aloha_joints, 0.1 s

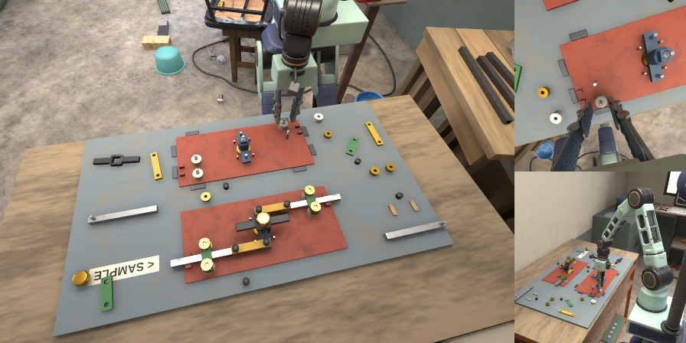R joints 32 23 4 127 -3 30 -24, 364 -179 67, 0 0 -100, -1 -100 0, 35. Torso joints 322. Base. Camera 862 -378 615, -51 12 -85, 20 98 2
[0.550, 0.408, 0.068, 2.214, -0.059, 0.518, -0.426, 0.26, 0.322, 0.000, 0.000, 0.000]

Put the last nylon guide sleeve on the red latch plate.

[0.493, 0.312, 0.082, 2.255, -0.050, 0.573, -0.364, 0.31, 0.322, 0.000, 0.000, 0.000]
